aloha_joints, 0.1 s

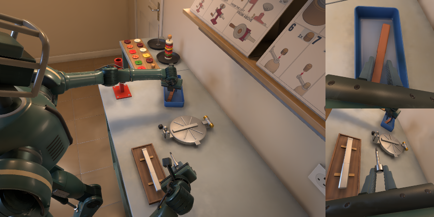R joints 32 27 -15 102 -101 80 -84, 513 -110 130, 27 81 -52, 80 12 59, 19. L joints 70 30 -60 38 -146 75 70, 665 472 32, 25 48 -84, 89 -46 0, 30. Torso joints 399. Base. Camera 311 -555 841, 21 72 -66, 97 -24 5
[1.220, 0.530, -1.049, 0.658, -2.555, 1.311, 1.228, 0.27, 0.554, 0.473, -0.262, 1.772, -1.768, 1.395, -1.465, 0.17, 0.399, 0.000, 0.000, 0.000]

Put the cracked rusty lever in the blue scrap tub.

[1.269, 0.577, -1.042, 0.767, -2.539, 1.420, 1.219, 0.27, 0.554, 0.473, -0.261, 1.772, -1.768, 1.395, -1.464, 0.00, 0.399, 0.000, 0.000, 0.000]
